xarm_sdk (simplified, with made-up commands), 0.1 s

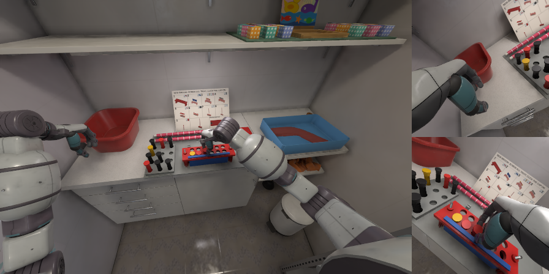R 633 -89 987, 0 7 -100, 98 20 1, 12, tips 21 40 152, 29 82 155, 6 61 152. L 616 459 1092, -1 0 -100, -100 1 1, 43, tips 21 -26 153, 30 -89 155, 6 -90 154. Base. Head -8 42. Camera 116 -11 1551, 74 -10 -67, -14 -99 0
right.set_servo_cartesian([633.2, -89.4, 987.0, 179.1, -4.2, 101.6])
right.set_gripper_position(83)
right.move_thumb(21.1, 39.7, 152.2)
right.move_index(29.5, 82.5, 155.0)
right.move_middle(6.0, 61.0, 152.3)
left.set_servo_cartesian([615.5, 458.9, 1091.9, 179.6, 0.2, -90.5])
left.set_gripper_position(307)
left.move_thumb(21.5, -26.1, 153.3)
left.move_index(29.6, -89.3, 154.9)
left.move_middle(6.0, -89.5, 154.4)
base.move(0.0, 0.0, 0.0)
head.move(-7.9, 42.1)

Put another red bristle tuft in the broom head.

right.set_servo_cartesian([633.6, -89.5, 987.1, 179.1, -4.2, 101.6])
right.set_gripper_position(0)
right.move_thumb(20.1, 39.7, 152.2)
right.move_index(30.5, 82.5, 155.0)
right.move_middle(6.0, 60.0, 152.3)
left.set_servo_cartesian([615.6, 458.9, 1091.5, 179.6, 0.2, -90.5])
left.set_gripper_position(306)
left.move_thumb(21.6, -26.0, 153.3)
left.move_index(29.6, -89.4, 155.0)
left.move_middle(6.0, -89.5, 154.5)
base.move(-0.1, 0.0, 0.0)
